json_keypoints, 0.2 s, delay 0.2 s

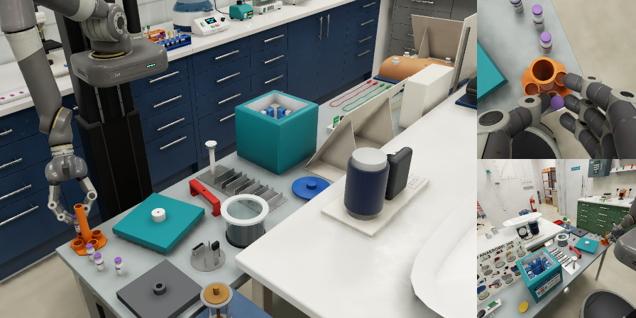R 395 -329 89, 44 -17 -88, -30 -95 3, 15, tips 0 -19 176, 30 17 178, 0 19 178, -30 16 178. Camera 1503 -563 868, -68 52 -52, 62 78 -4
{"arm": {"points": [342.2, -309.2, 195.0, 400.2, -312.9, 88.6, 389.7, -346.0, 89.7], "thumb": [0.0, -19.4, 176.3], "index": [30.3, 16.7, 177.7], "middle": [0.0, 18.6, 178.4], "ring": [-30.3, 16.1, 178.1]}}

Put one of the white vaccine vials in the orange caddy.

{"arm": {"points": [344.0, -307.5, 193.2, 399.7, -318.2, 87.0, 393.5, -337.6, 87.7], "thumb": [0.0, -18.3, 175.3], "index": [30.3, 16.9, 177.7], "middle": [0.0, 15.7, 177.3], "ring": [-30.3, 16.0, 178.2]}}
